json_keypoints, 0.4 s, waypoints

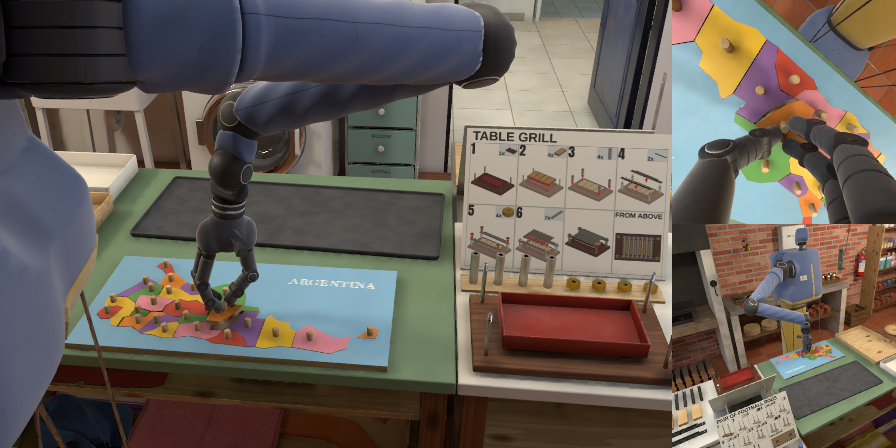R 474 -259 857, -10 13 -99, -44 88 16, 2, tips 0 -13 177, 15 14 179, -15 8 177. Base. Camera -636 -547 1670, 86 5 -50, 5 -100 -2
{"arm": {"points": [485.8, -274.4, 975.7, 479.1, -268.7, 855.6, 469.6, -249.6, 859.0], "thumb": [0.0, -13.0, 176.9], "index": [15.2, 13.8, 179.0], "middle": [-15.2, 8.4, 177.3]}, "base": [0.0, 0.0, 0.000]}

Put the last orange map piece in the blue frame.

{"arm": {"points": [485.9, -277.9, 966.5, 479.5, -270.1, 846.5, 470.5, -252.5, 849.7], "thumb": [0.0, -9.1, 175.4], "index": [15.2, 8.1, 177.2], "middle": [-15.2, 8.2, 177.3]}}
